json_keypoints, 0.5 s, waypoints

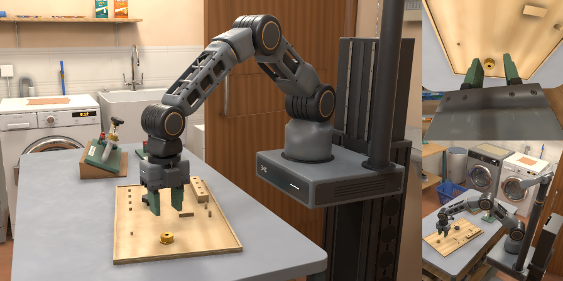R 563 201 72, 0 0 -100, -99 -13 0, 41. Base. Camera 804 1060 439, -36 -90 -24, -93 38 0
{"arm": {"points": [563.0, 200.9, 192.2, 592.8, 204.9, 72.1, 532.8, 197.1, 72.2]}, "base": [0.0, 0.0, 0.000]}

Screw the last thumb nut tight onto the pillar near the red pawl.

{"arm": {"points": [575.4, 241.6, 169.0, 605.1, 249.2, 49.2, 546.5, 234.0, 48.9]}}
